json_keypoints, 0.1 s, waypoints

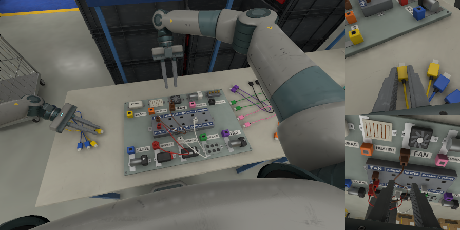R 597 -96 161, -56 -1 -83, 0 -100 1, 33. L 503 304 17, -27 -73 -62, -94 34 0, 19. Base. Head -11 57. Camera 126 -11 645, 53 -10 -84, -19 -98 0
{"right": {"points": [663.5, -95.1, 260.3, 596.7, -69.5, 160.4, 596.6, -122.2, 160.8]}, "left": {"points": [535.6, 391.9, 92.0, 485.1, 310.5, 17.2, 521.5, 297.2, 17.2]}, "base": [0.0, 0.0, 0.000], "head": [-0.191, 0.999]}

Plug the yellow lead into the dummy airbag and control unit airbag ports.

{"right": {"points": [661.4, -94.2, 260.7, 595.7, -68.8, 160.1, 595.7, -121.5, 160.5]}, "left": {"points": [538.0, 415.8, 150.1, 507.8, 329.9, 71.3, 527.6, 325.3, 71.3]}, "base": [-0.6, -0.5, 0.000], "head": [-0.186, 0.997]}
